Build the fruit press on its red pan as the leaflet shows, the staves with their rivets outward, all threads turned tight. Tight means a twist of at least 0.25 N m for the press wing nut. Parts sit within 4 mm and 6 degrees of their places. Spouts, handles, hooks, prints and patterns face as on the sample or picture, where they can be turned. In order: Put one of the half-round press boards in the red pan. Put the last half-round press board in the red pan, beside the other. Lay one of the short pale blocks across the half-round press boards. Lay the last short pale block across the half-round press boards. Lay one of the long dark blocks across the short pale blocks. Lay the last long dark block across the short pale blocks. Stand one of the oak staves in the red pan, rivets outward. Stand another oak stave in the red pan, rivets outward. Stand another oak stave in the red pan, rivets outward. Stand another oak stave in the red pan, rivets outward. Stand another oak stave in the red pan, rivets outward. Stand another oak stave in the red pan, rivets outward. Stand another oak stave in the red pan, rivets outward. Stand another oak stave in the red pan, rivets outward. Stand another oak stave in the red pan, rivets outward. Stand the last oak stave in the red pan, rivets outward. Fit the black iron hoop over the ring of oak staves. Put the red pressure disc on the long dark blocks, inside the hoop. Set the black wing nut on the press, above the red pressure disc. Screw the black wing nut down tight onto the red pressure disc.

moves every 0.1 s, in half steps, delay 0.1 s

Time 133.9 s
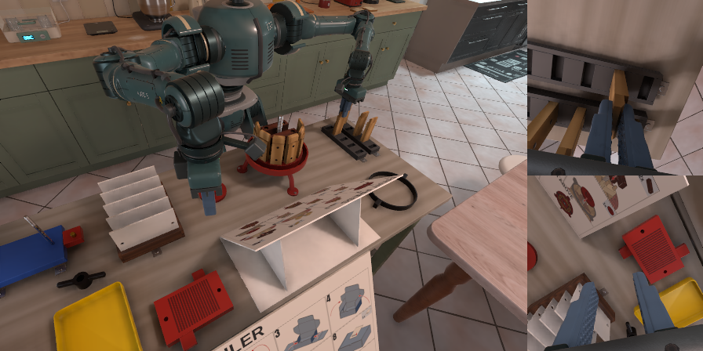C545 R482600331500600500521500402036e432564384 L588641478502600500450501587008e607578551

L500478500
L497456497
L481432490498496501500
L460422478500492500500e507464472
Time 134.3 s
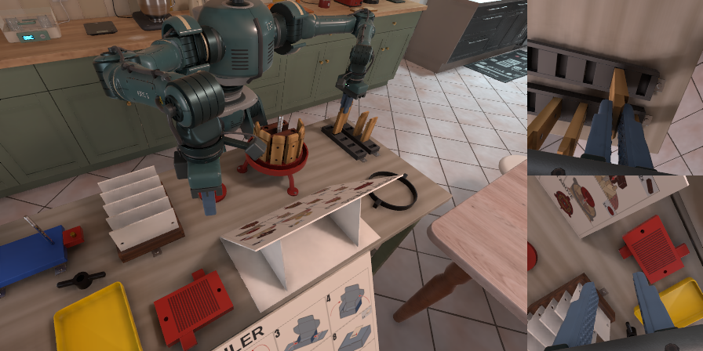C545 R482600331500600500521500402036e432564384 L588635478502600499450501586008e607577551

L434432464500488500500e511458441
L415448454501484502500e512466415
L403460448501480502500e508466397
L400464447501480502500e498462390
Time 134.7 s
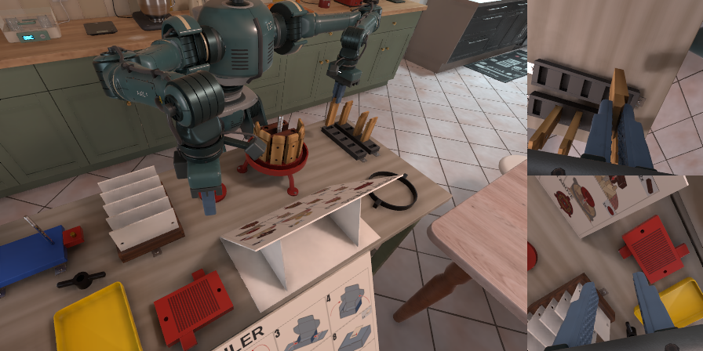C545 R482600331500600500521500402036e432564384 L573621470502600499441502581008e609570539

L400464447501480502500e487458388
L400464447499478503500e477458389
L400466447499478503500e467458391
L400464447501480502500e457458392
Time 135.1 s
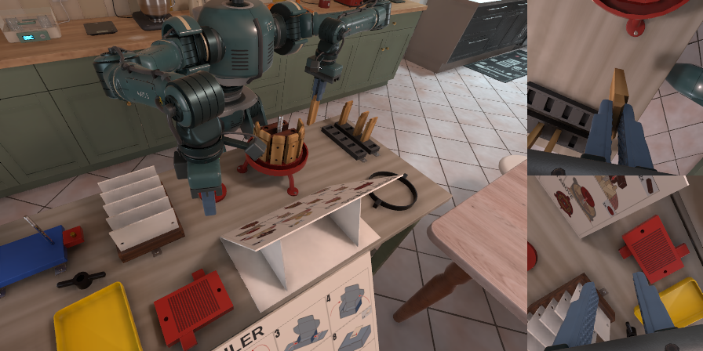C545 R482600331500600500521500402036e432565384 L552614460501600500429501571008e606561515

L400464447501480502500e448458398
L400466447499480503500e441460407
L398472448498478501500
L400482447500478500500
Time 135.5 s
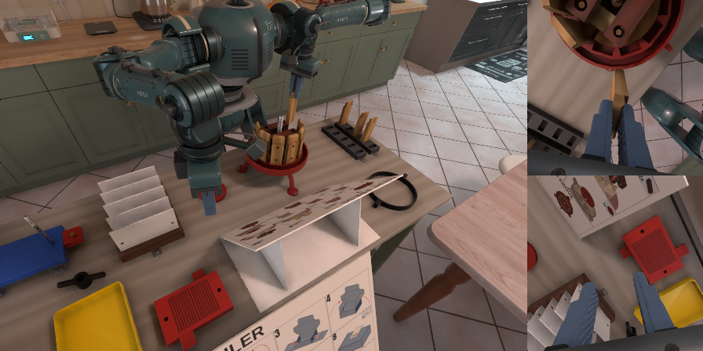C545 R482600331500600500521500402036e432564384 L530607449501600500420501559008e595552493

L398490448501480502500
L397496446501480502500
L411504454498482501500e421488441
L426512461498484501500e432492454
